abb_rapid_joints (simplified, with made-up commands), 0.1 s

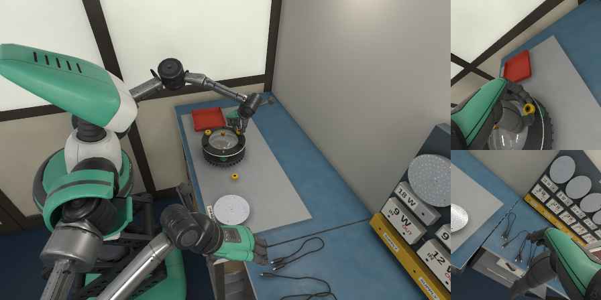R joints 113 110 -70 132 -87 80 -157, 387 -391 1017, 0 0 -100, 100 0 0, 96, tips 15 -12 123, 21 106 124, 4 106 125, -13 107 122, -28 104 102. L joints 122 19 -118 69 95 -109 145, 592 196 905, 0 0 -100, 24 -97 0, 17, tips 15 -31 124, 24 -63 126, 6 -64 125, -10 -43 56, -22 -42 51. Torso joints 166. Base. Camera 295 -664 1605, 19 72 -67, 96 -27 -1
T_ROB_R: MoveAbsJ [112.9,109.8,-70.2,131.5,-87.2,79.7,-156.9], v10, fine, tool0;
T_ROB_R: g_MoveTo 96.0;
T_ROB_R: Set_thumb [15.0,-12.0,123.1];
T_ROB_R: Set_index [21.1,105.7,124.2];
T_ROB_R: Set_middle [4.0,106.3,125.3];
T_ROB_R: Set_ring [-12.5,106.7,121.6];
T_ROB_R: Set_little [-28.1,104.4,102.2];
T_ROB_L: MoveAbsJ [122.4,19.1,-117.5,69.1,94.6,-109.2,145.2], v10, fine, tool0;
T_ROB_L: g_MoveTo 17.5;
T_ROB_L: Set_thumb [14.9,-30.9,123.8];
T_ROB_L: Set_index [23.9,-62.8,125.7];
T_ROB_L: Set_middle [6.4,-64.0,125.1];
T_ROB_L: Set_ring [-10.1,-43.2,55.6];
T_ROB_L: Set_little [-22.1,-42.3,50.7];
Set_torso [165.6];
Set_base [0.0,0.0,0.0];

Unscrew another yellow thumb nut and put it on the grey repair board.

T_ROB_R: MoveAbsJ [112.7,109.9,-70.5,131.6,-87.4,79.3,-156.9], v20, fine, tool0;
T_ROB_R: Set_thumb [14.9,-12.0,123.1];
T_ROB_L: MoveAbsJ [119.7,10.7,-123.7,49.2,110.8,-115.1,160.2], v800, fine, tool0;
T_ROB_L: g_MoveTo 3.0;
T_ROB_L: Set_thumb [16.1,-42.8,120.5];
T_ROB_L: Set_index [22.4,-55.2,123.5];
T_ROB_L: Set_middle [6.1,-57.1,122.5];
T_ROB_L: Set_ring [-10.2,-43.5,55.4];
T_ROB_L: Set_little [-21.6,-41.9,51.0];
Set_torso [167.4];
Set_base [0.1,0.0,0.0];
